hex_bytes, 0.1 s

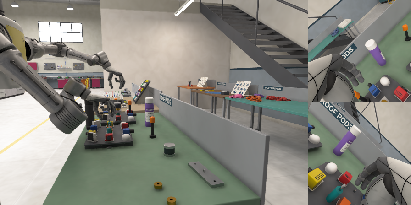R -267 232 1065, 28 96 -2, 92 -26 30, 41, tips 14 22 134, 26 79 135, 7 80 136, -11 43 71. L -270 91 1390, 0 100 0, -100 0 5, 45, tips 14 -20 134, 26 -81 136, 7 -82 136, -11 -43 71. Base. Camera 349, 0 15 99, 100 1 0

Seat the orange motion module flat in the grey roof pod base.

7F87E78627FE7E385C9A880080080080080080080080080080080080080080080080080080091B800800800800800800800800800800800800800800800
